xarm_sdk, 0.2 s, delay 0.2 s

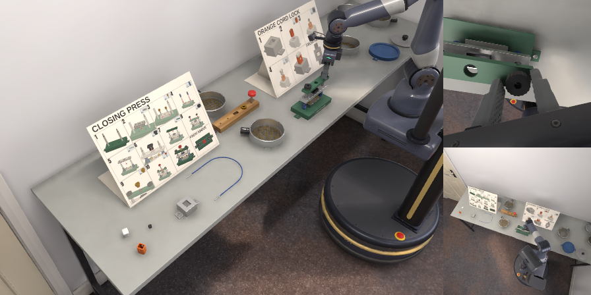R 350 237 142, 2 0 -100, 46 -89 1, 35. Base. Camera -298 1497 1060, 50 -51 -71, -71 -70 0
arm.set_servo_cartesian([350.4, 236.9, 142.5, 179.4, -1.0, 27.5])
arm.set_gripper_position(268)
base.move(0.0, 0.0, 0.0)

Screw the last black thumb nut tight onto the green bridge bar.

arm.set_servo_cartesian([350.3, 236.8, 143.0, 179.3, -0.9, 27.8])
arm.set_gripper_position(213)
base.move(0.0, -0.1, 0.0)
